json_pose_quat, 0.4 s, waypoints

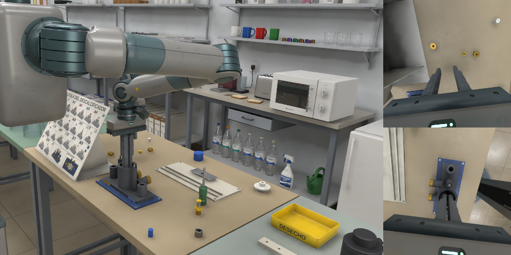R 361 -33 104, 0 0 -100, -100 0 0, 5. L 537 221 101, 0 0 -100, 100 1 0, 39. Base. Camera -276 -1027 590, 66 70 -28, 74 -67 5
{"right": {"position": [0.361, -0.033, 0.104], "rotation": [0.001, -0.707, 0.707, -0.002], "gripper": 0.005}, "left": {"position": [0.537, 0.221, 0.101], "rotation": [0.000, -0.704, -0.710, 0.000], "gripper": 0.039}, "base": [0.000, 0.000, 0.000]}

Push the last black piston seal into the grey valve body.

{"right": {"position": [0.360, -0.034, 0.090], "gripper": 0.008}, "left": {"rotation": [0.000, -0.705, -0.709, 0.001]}}
